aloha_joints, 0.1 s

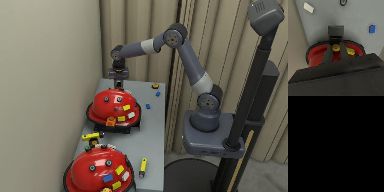R joints 18 41 73 0 65 -124, 551 -161 152, 1 -1 -100, -96 -27 -1, 23. Torso joints 495. Base. Camera 362 1166 1125, 2 -79 -61, -100 -7 5
[0.315, 0.724, 1.274, -0.005, 1.126, -2.158, 0.21, 0.495, 0.000, 0.000, 0.000]

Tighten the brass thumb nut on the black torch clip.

[0.313, 0.724, 1.273, -0.013, 1.132, -1.681, 0.00, 0.495, 0.000, 0.000, 0.000]
